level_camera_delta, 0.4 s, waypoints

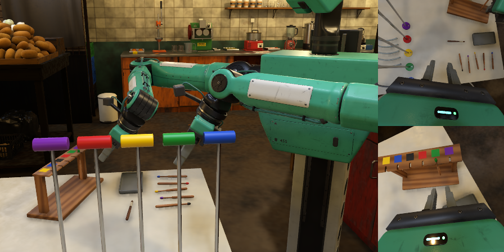R -262 400 1012, -61 79 10, 15 -1 99, 22. L -20 320 789, -52 85 6, 15 2 99, 32. Camera 1325, 0 29 96, 100 0 0

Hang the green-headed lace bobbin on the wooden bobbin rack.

R502499499500500498500 L500500500
